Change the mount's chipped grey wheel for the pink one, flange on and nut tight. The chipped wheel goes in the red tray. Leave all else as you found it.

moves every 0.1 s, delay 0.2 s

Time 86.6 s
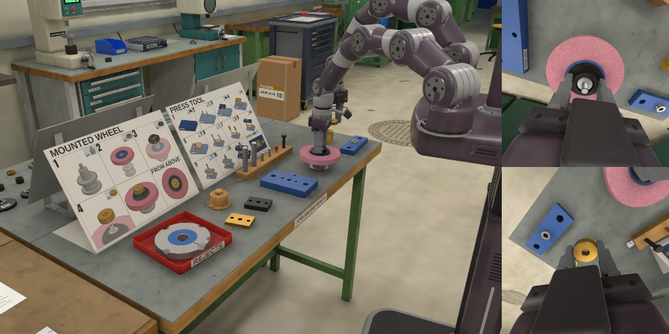C524 R581648676500600500410501456043e612534650 L563659636500600500538500592047e587555591

hold
L501498499
L501494498
L501484498
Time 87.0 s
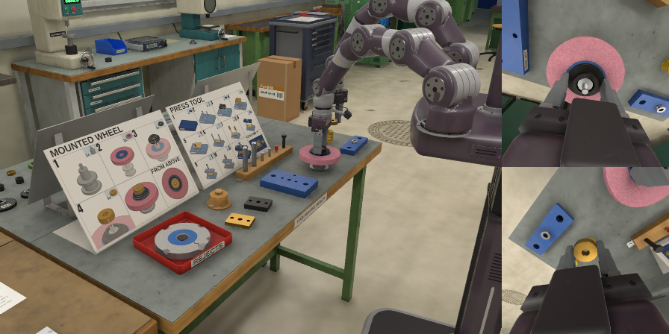C524 R580648676500600500410501456043e612534650 L563659636500600500538500592062e588554591

L500474497
R501498498 L497471492
L492474482500501500500
R499498496500499500500 L487482471500502499460
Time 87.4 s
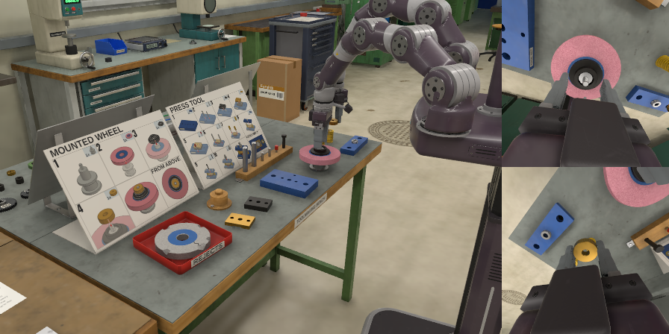C524 R581648676500600500410501456043e612534650 L562651635499600501538500592062e588547588

R497499491500497500500 L481490461500502499460
R493499481500493500500 L477496454499502500460
R489499469500489501500 L477498452499502500478
R486498461500486501500 L477498451500502500500
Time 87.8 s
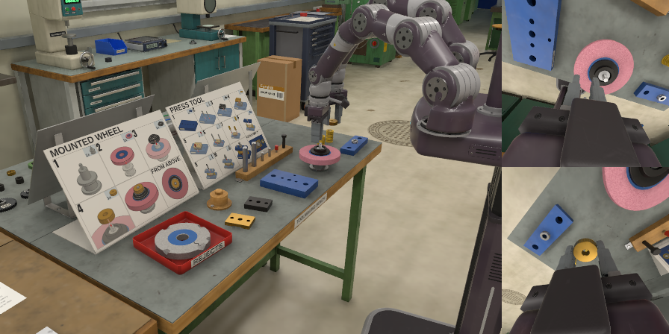C524 R579648673501600500412501452043e611534648 L555646620500600501541499591014e584538580

R484499457500484500500 L476498451500502500500
R483499455500484500500 L477499453499502500500
R483500455499484500500 L478499456499502500500
R484500456499483500500 L482499463499502500500
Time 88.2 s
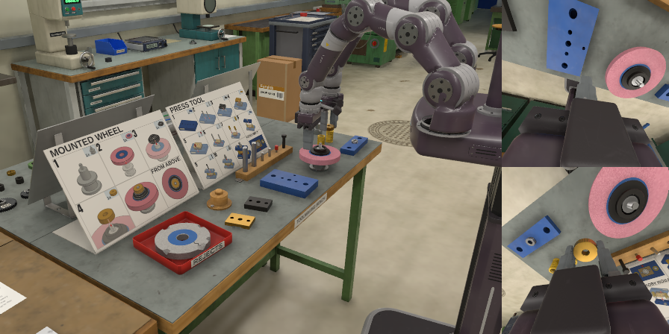C524 R573648659500600501423501436043e607532641 L546646603500600501543499590000e578534572

R484499458499484500500 L488498474
R487499464499487500500 L494499485
R491499474499490500500
R495499486500494501500
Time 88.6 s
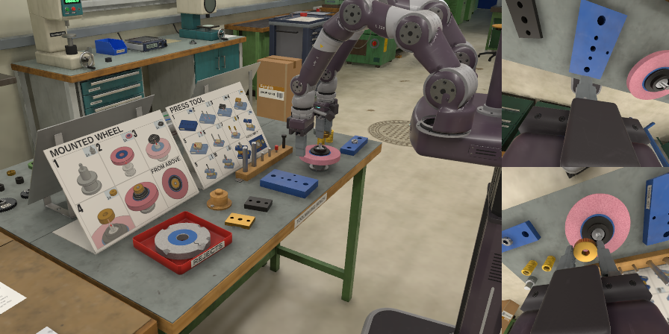C524 R566648641500600501439501421043e603532630 L540645590500600501545499589000e573532564

L501499500
R501499498
hold
hold
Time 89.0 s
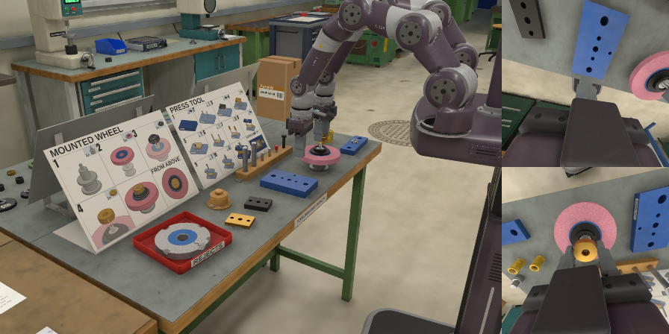C524 R564649636500600500445500416043e601533625 L539645589500600500545500589000e573532563

R500499500
R500500500
R501503500499500499500
R501506500
R501508500500500500500
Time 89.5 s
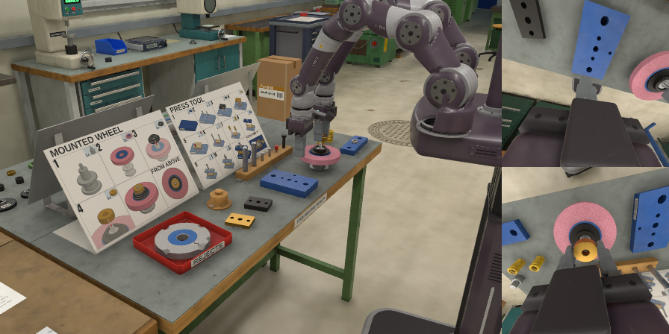C524 R564649636500600500445500416043e601533625 L539645589500600500545500589000e573532563

R500510500
R501510500
R501508500
R501506499
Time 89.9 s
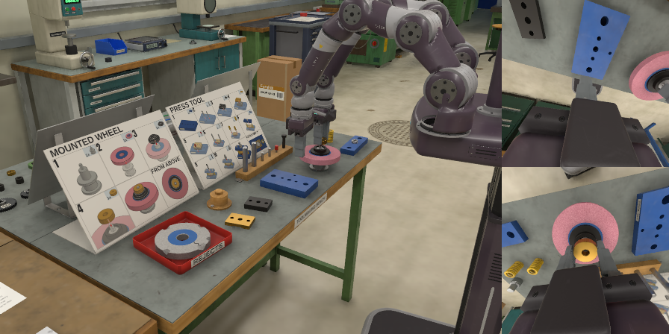C524 R564653636501600500445500416043e599537626 L539645589500600500545500589000e573532563

R501503499
hold
hold
hold
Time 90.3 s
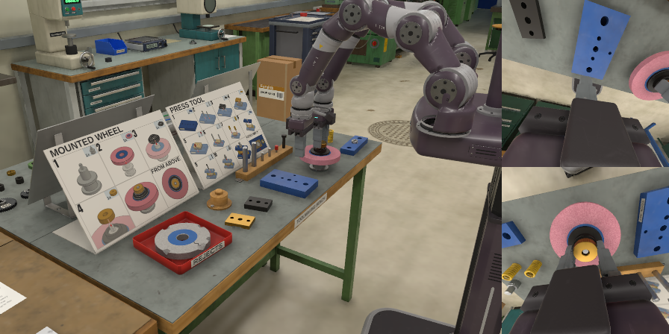C524 R564655636500600500445500416043e599538626 L539645589500600500545500589000e573532563

R502502499500514500500
R502502499500529500500
R502502499500543500500
R502502499500552500500
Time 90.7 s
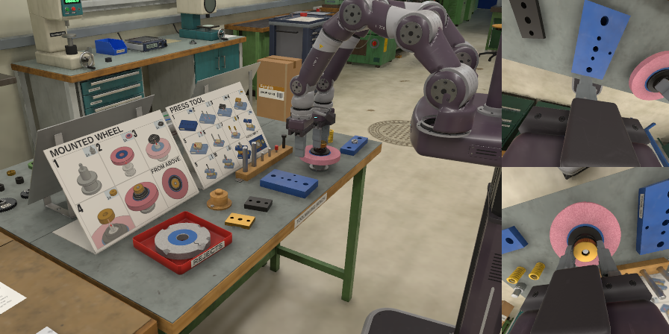C524 R564655636500600500435500424043e599538626 L539645589500600500545500589000e573532563

R502502499500557500500
R502502499500558500500
R502502499499558500500
R502502499499558500500
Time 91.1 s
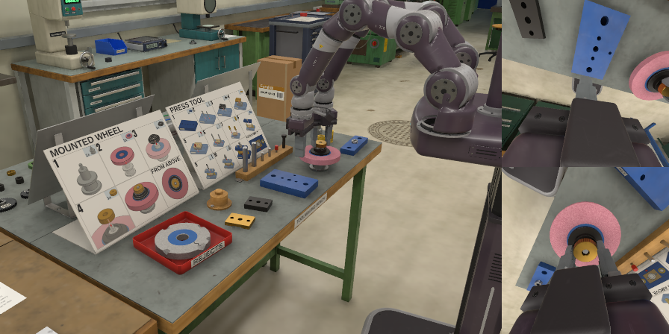C524 R564655636500600500401500488043e599538626 L539645589500600500545500589000e573532563

R502502499500558500500
R502502499500558500500
R502502499500559500500
R502502499499559500500
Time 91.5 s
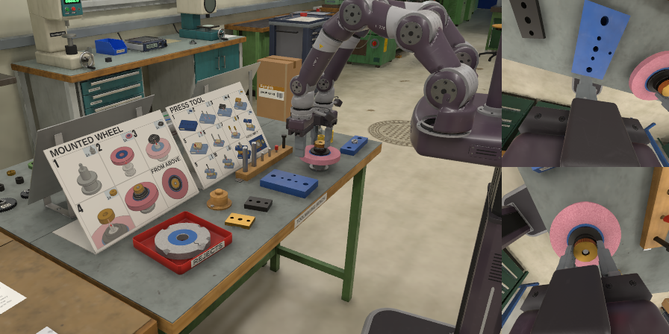C524 R564655636500600500431500573043e599538626 L539645589500600500545500589000e573532563

R501502499499558500500
R501502499499559500500
R501502499499558500500
R501502499499558500500
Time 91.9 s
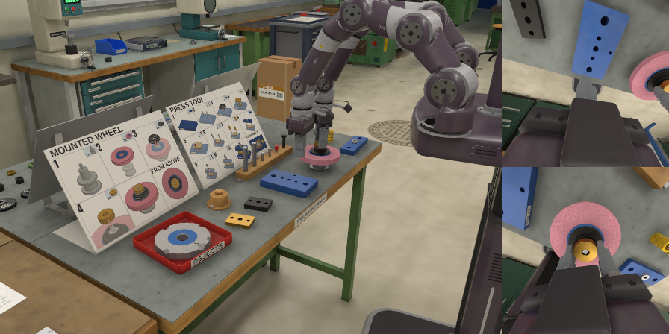C524 R564655636500600500508500600043e599538626 L539645589500600500545500589000e573532563

R501501499499558500500
R501501499499559500500
R501501499499558500500
R501501499499558500500
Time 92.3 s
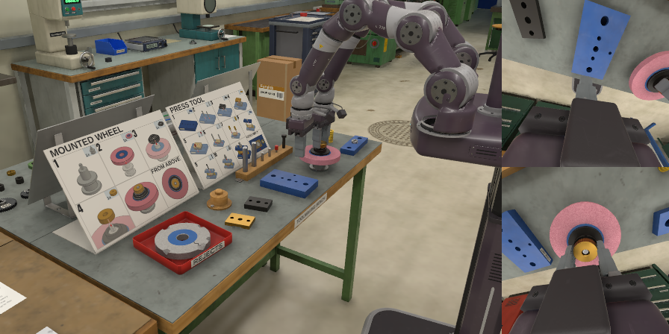C524 R564655636500600501573499569043e599538626 L539645589500600500545500589000e573532563

R501501499499559500500
R502501499499558500500
R502501499500559500500
R502501500500559500500
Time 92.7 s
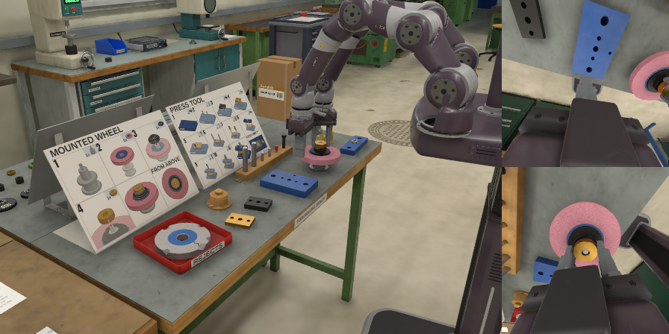C524 R564656636501600500600499493043e598538626 L539645589500600500545500589000e573532563

R502501500500558500500
R502501499500558500500
R502501499500559500500
R502501499500555500500
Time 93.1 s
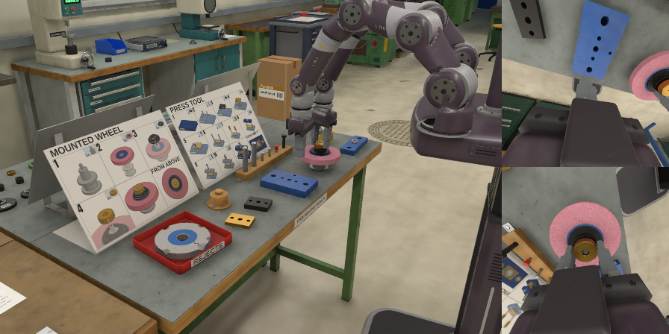C524 R564656636500600500562500421043e598538626 L539645589500600500545500589000e573532563

R502501499500535500500
R502501499500514500500
R502501499500503500500
hold
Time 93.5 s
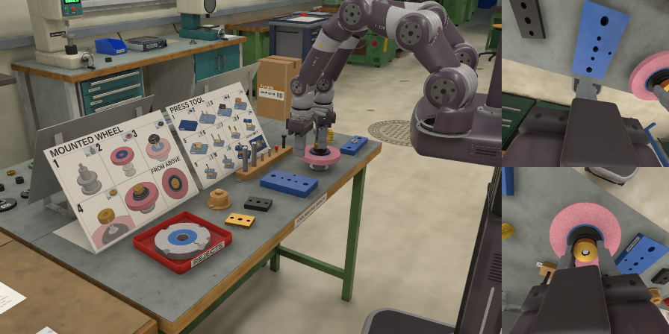C524 R564656636500600500505500400043e598538626 L539645589500600500545500589000e573532563

R502502499500500500510
R502502499500500500507
hold
hold
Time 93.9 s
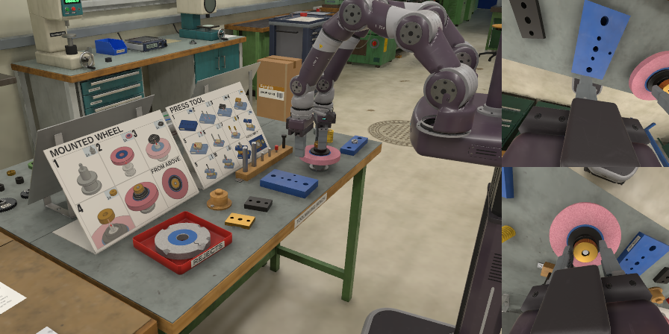C524 R564656636500600500504500400051e598539626 L539645589500600500545500589000e573532563

R501498500500496500500
R501498500500476500500
R501498500500454500500
R501498499500442500500
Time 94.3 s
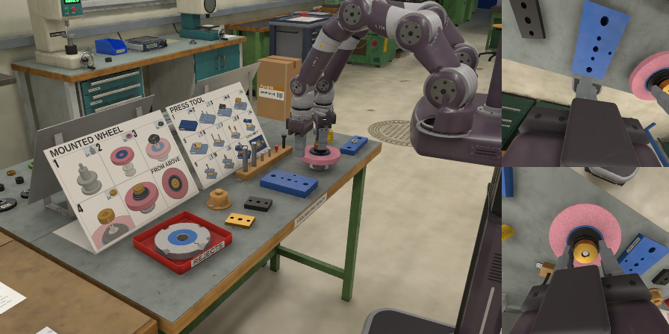C524 R564656636500600500509500400050e598539626 L539645589500600500545500589000e573532563

R501498499500439500500
R501498500500439500500
R501498500500439500500
R501499500500439500500
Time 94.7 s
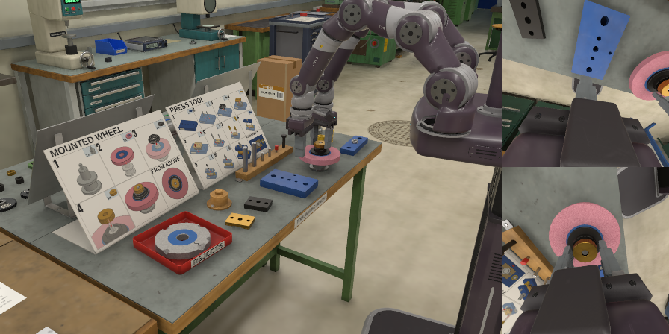C524 R564656636501600500586500448050e599538626 L539645589500600500545500589000e573532563

R501499499500440500500
R501499499500439500500
R501499499500439500500
R501500500500438500500
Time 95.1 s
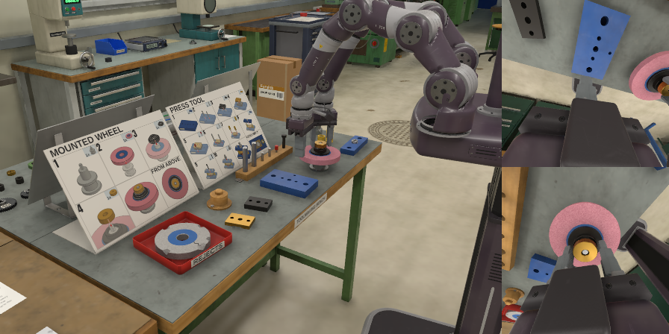C524 R564655636500600500595500533050e599538626 L539645589500600500545500589000e573532563

R501499500500439500500
R501499500500440500500
R501499499500440500500
R501500499500439500500
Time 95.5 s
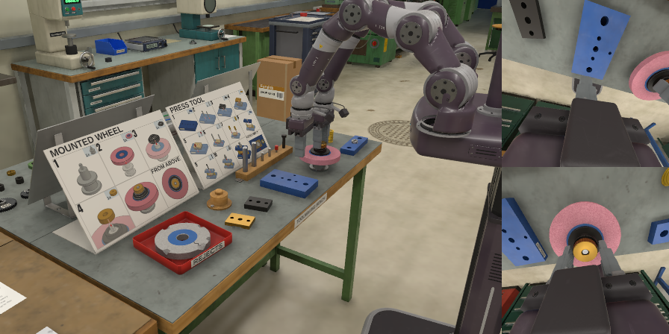C524 R564655636500600500535500594050e599538626 L539645589500600500545500589000e573532563

R501499499500439500500
R501499500500439500500
R501499500500439500500
R501499500500439500500
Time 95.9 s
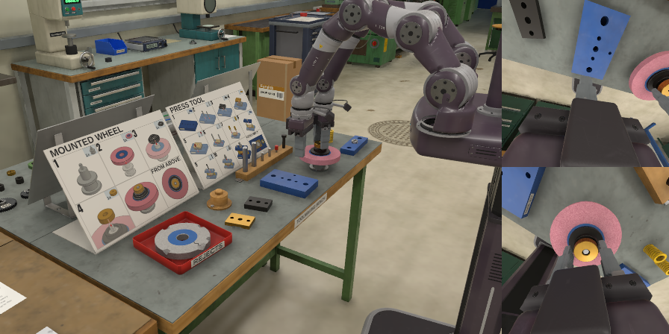C524 R564655636500600500450500587050e599538626 L539645589500600500545500589000e573532563

R501499499500439501500
R501499499500438501500
R501499500500439500500
R501499500500439500500
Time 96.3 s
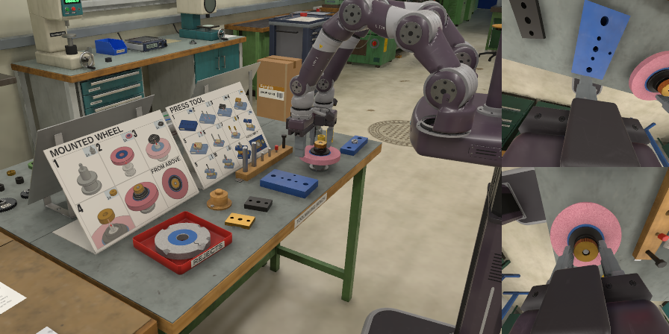C524 R564656636500600500401500516050e599538626 L539645589500600500545500589000e573532563

R501500500500439501500
R501500499500439501500
R501499499500443501460
R501499499500463500460
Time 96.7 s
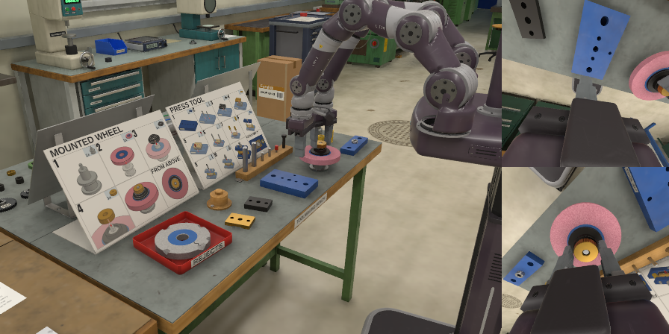C524 R564656636500600500425500434050e599538626 L539645589500600500545500589000e573532563

R501499500500486500460
R501499500500498500490
R501499500501505500490
R501499500500525500490
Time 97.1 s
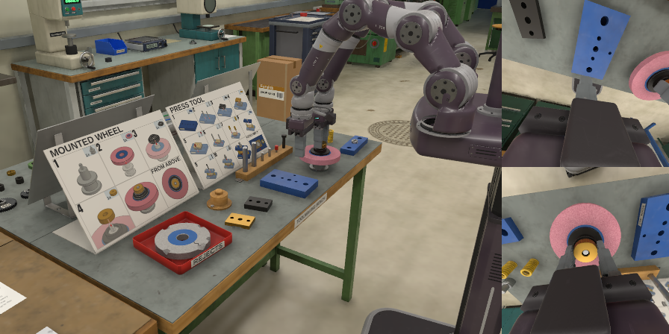C524 R564656636501600499450500413043e599538626 L539645589500600500545500589000e573532563

R501499500500547500500
R501499500500558500500
R501499500500561500500
R501499500500561500500
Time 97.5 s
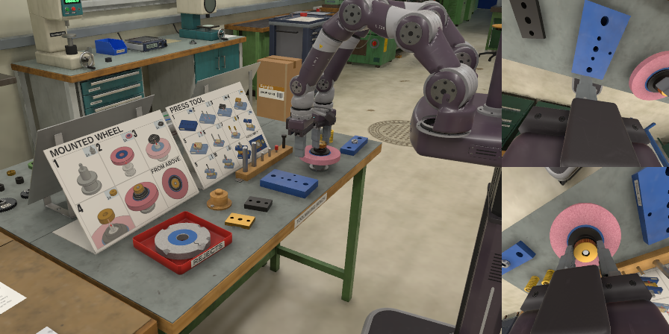C524 R564656636500600500417500444043e599538626 L539645589500600500545500589000e573532563

R501499500500561499500
R502499500500561499500
R502499500500561499500
R502499500500562499500
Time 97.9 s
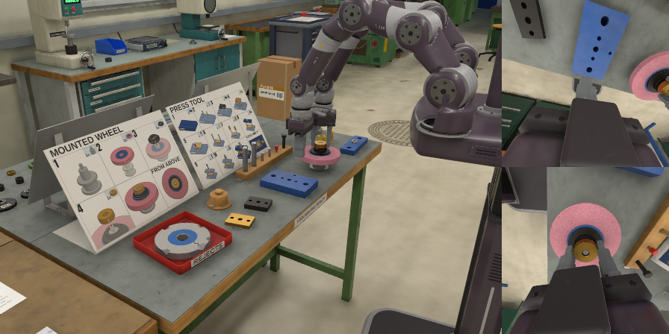C524 R564656636500600500407500538043e599538626 L539645589500600500545500589000e573532563

R502499500499561499500
R502499500499561500500
R502499500499561500500
R502499500499560499500
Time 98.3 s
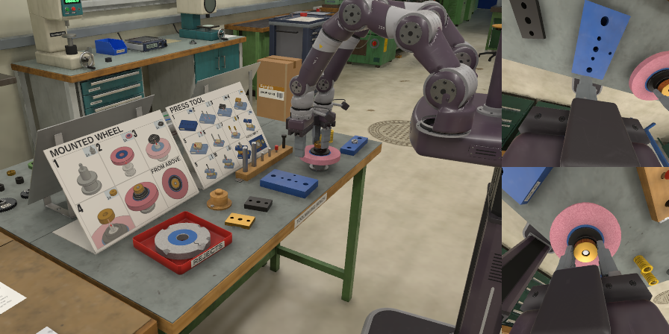C524 R564656636500600500461500592043e599538626 L539645589500600500545500589000e573532563

R502499499499560499500
R502499499499561500500
R502499499499561500500
R502499499499561500500
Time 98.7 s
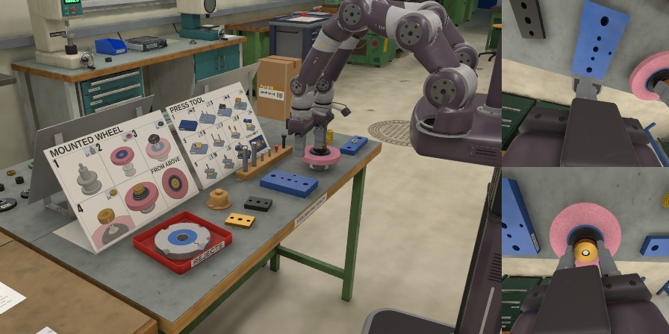C524 R564656636500600501545499589043e599538626 L539645589500600500545500589000e573532563

R502499499499561500500
R502499499499560500500
R502499499500561500500
R502499499500561500500
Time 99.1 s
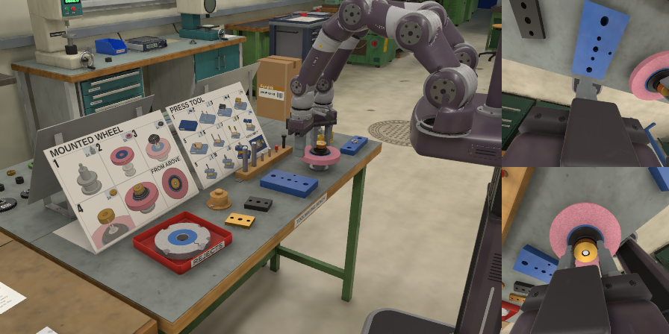C524 R564656636501600500598499522043e599539626 L539645589500600500545500589000e573532563

R502499499500561500500
R501499499500561500500
R501499499500561500500
R501499499500561500500
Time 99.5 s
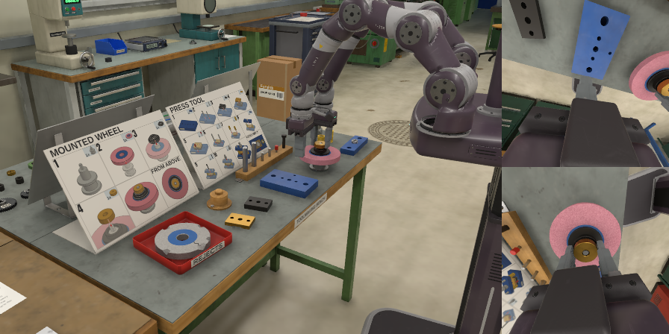C524 R564656636501600500572500430043e599539626 L539645589500600500545500589000e573532563

R501499499500556500500
R501499499500536500500
R501499499500514500500
hold
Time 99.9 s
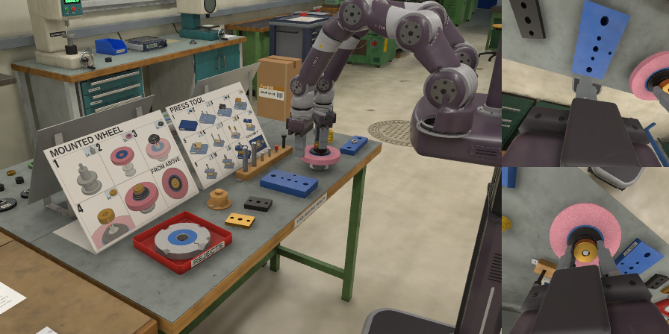C524 R564656636500600500509500400043e599539626 L539645589500600500545500589000e573532563

hold
R501499499500500500510
R501499499500500500507
hold
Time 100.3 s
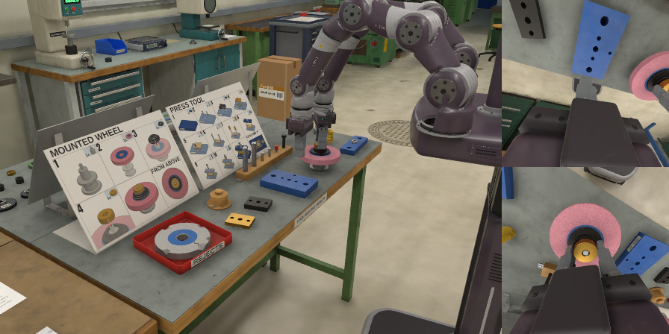C524 R564656636500600500503500400043e599539626 L539645589500600500545500589000e573532563

hold
R501499500500496500500
R501499500500475500500
R501499500500453500500
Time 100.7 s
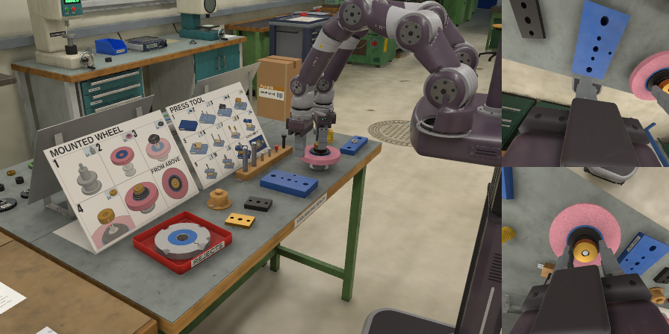C524 R564656636500600500505500400050e599539626 L539645589500600500545500589000e573532563

R501499500500442500500
R501499499500439501500
R501499499500439501500
R501499500500440500500
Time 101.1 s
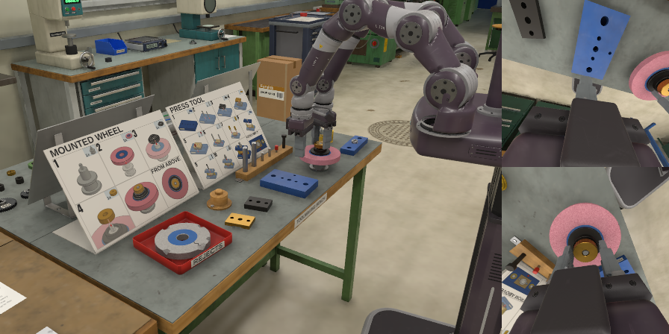C524 R564656636501600500565500424050e599539626 L539645589500600500545500589000e573532563

R500499500500440500500
R500499500500439500500
R501499499500440500500
R502499499500439500500
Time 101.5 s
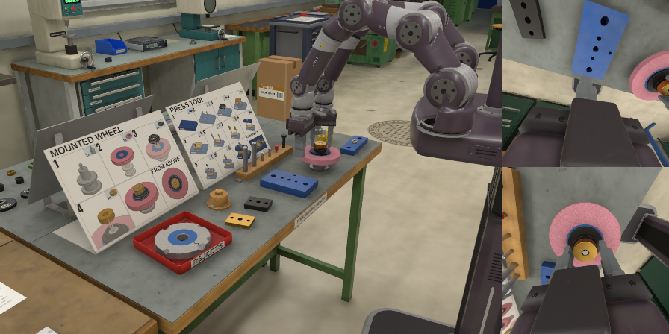C524 R564656636500600500599500512050e599539626 L539645589500600500545500589000e573532563

R501499499500439500500
R501499500500439500500
R501499500500440500500
R501500500500439500500
